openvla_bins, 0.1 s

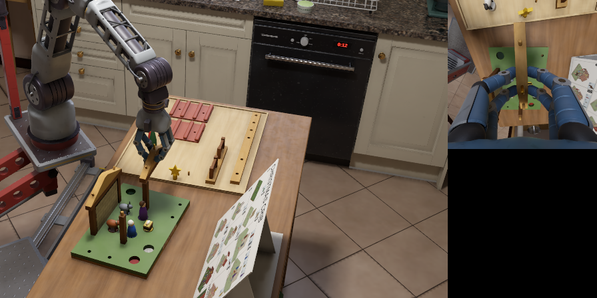R -196 11 1782, -5 81 59, 95 21 -21, 12, tips 18 -14 146, 18 13 146, -18 14 145, -18 -14 146. Base. Camera 1253, 5 -81 -58

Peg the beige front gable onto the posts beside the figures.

119 140 112 128 128 128 0 128 128 128 128 128 128 128 128 128 128 128 128 128 128 128
